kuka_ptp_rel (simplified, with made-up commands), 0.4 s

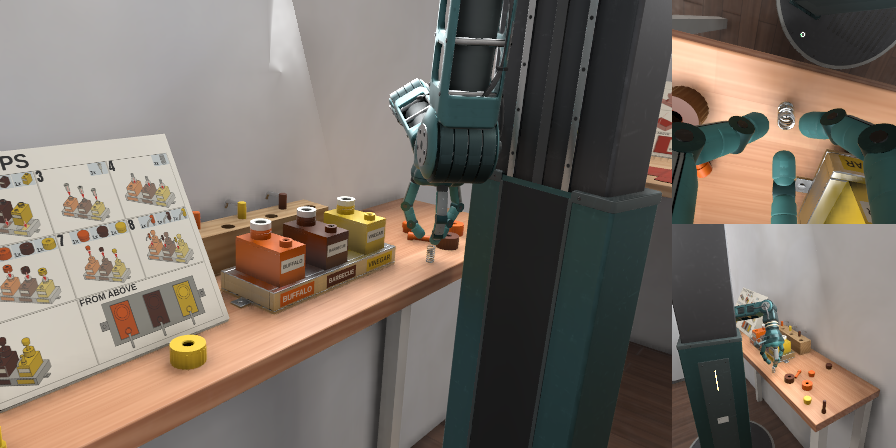R joints 119 -1 103 -35 -82 -119, -132 -253 55, 0 0 -100, 100 -2 0, 27, tips 0 -22 152, 19 11 152, -19 11 152. Torso joints 813. Base. Camera 625 513 397, -55 -78 -30, -82 57 4

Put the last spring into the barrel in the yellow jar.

PTP_REL {A1 -0.01, A2 -0.25, A3 -1.96, A4 -0.20, A5 1.80, A6 1.29}
